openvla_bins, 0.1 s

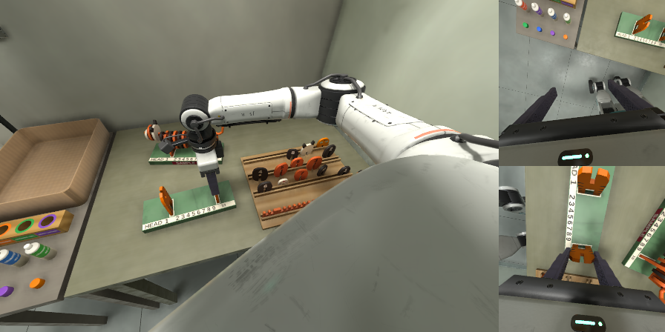R -115 54 597, 0 65 76, -29 -73 62, 57. L -399 175 172, 0 65 76, 79 -47 40, 128. Base. Head -38 49. Camera 588, 0 -65 -76

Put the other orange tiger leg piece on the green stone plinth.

128 130 130 128 128 128 94 128 128 128 128 128 128 255 128 128 128 128 128
